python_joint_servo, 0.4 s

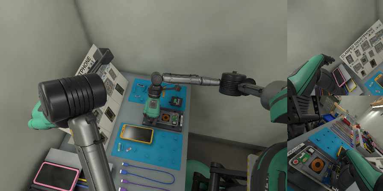R joints 35 41 -33 83 86 -88 -81, 454 -217 870, 0 0 -100, -18 98 0, 12, tips 18 28 107, 18 65 108, 7 45 64, -10 42 57, -21 41 52. L joints 90 9 -46 70 39 -103 39, 603 40 1253, 0 0 -100, -100 0 0, 96, tips 15 12 123, 21 -106 124, 4 -106 125, -13 -107 122, -28 -104 102. Torso joints 322. Base. Camera 377 127 1617, 20 -51 -84, -94 -35 -1
right.servo_j([0.618, 0.722, -0.578, 1.440, 1.508, -1.534, -1.419])
right.gripper.move(0.012)
right.move_thumb(0.018, 0.028, 0.107)
right.move_index(0.018, 0.065, 0.108)
right.move_middle(0.007, 0.045, 0.064)
right.move_ring(-0.010, 0.042, 0.057)
right.move_little(-0.021, 0.041, 0.052)
left.servo_j([1.570, 0.151, -0.796, 1.221, 0.684, -1.796, 0.678])
left.gripper.move(0.096)
left.move_thumb(0.015, 0.012, 0.123)
left.move_index(0.021, -0.106, 0.124)
left.move_middle(0.004, -0.106, 0.125)
left.move_ring(-0.013, -0.107, 0.122)
left.move_little(-0.028, -0.104, 0.102)
torso.move(0.322)
base.move(0.000, 0.000, 0.000)

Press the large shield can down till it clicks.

right.servo_j([0.649, 0.708, -0.581, 1.418, 1.506, -1.552, -1.415])
right.gripper.move(0.011)
right.move_index(0.018, 0.066, 0.109)
right.move_middle(0.007, 0.044, 0.071)
right.move_ring(-0.010, 0.041, 0.061)
right.move_little(-0.021, 0.040, 0.056)
left.servo_j([1.570, 0.151, -0.796, 1.222, 0.684, -1.796, 0.679])
